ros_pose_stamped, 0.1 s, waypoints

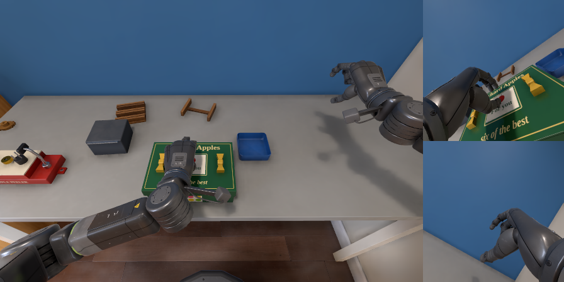R 599 -361 261, 78 8 -62, 62 6 79, 46, tips 15 -7 124, 21 68 125, 5 41 64, -10 38 59, -22 37 54. L 445 59 109, 57 -1 -82, -82 0 -57, 24, tips 15 -28 124, 24 -66 125, 6 -67 125, -10 -41 66, -21 -39 60. Base. Head 0 46. Camera 95 -3 572, 66 0 -75, 0 -100 0
right_pose: {position: {x: 0.5993, y: -0.3612, z: 0.2611}, orientation: {x: 0.605, y: 0.666, z: 0.325, w: 0.291}}
right_gripper: {position: 0.0456}
right_thumb: {thumb_x: 0.0148, thumb_y: -0.0066, thumb_z: 0.1241}
right_index: {index_x: 0.0209, index_y: 0.0675, index_z: 0.1249}
right_middle: {middle_x: 0.0055, middle_y: 0.0405, middle_z: 0.0641}
right_ring: {ring_x: -0.0095, ring_y: 0.0378, ring_z: 0.0591}
right_little: {little_x: -0.0218, little_y: 0.0373, little_z: 0.0543}
left_pose: {position: {x: 0.4449, y: 0.0593, z: 0.1089}, orientation: {x: -0.673, y: 0.677, z: -0.212, w: 0.209}}
left_gripper: {position: 0.0238}
left_thumb: {thumb_x: 0.0148, thumb_y: -0.0276, thumb_z: 0.1241}
left_index: {index_x: 0.0236, index_y: -0.0661, index_z: 0.1250}
left_middle: {middle_x: 0.0064, middle_y: -0.0665, middle_z: 0.1250}
left_ring: {ring_x: -0.0100, ring_y: -0.0406, ring_z: 0.0659}
left_little: {little_x: -0.0210, little_y: -0.0391, little_z: 0.0596}
base: {forward: 0.0000, left: 0.0000, turn_left: 0.000}
head: {pan: -0.001, tilt: 0.798}

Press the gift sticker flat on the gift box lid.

right_pose: {position: {x: 0.5989, y: -0.3611, z: 0.2615}, orientation: {x: 0.605, y: 0.666, z: 0.325, w: 0.291}}
right_gripper: {position: 0.0466}
right_thumb: {thumb_x: 0.0148, thumb_y: -0.0069, thumb_z: 0.1244}
right_index: {index_x: 0.0210, index_y: 0.0668, index_z: 0.1249}
right_ring: {ring_x: -0.0096, ring_y: 0.0382, ring_z: 0.0596}
right_little: {little_x: -0.0222, little_y: 0.0374, little_z: 0.0543}
left_pose: {position: {x: 0.4445, y: 0.0629, z: 0.1051}, orientation: {x: -0.675, y: 0.678, z: -0.208, w: 0.204}}
left_gripper: {position: 0.0241}
left_thumb: {thumb_x: 0.0149, thumb_y: -0.0264, thumb_z: 0.1250}
left_index: {index_x: 0.0236, index_y: -0.0661, index_z: 0.1251}
left_middle: {middle_x: 0.0056, middle_y: -0.0664, middle_z: 0.1250}
left_ring: {ring_x: -0.0100, ring_y: -0.0406, ring_z: 0.0658}
left_little: {little_x: -0.0207, little_y: -0.0391, little_z: 0.0598}
base: {forward: -0.0003, left: -0.0009, turn_left: 0.001}
head: {pan: -0.017, tilt: 0.801}
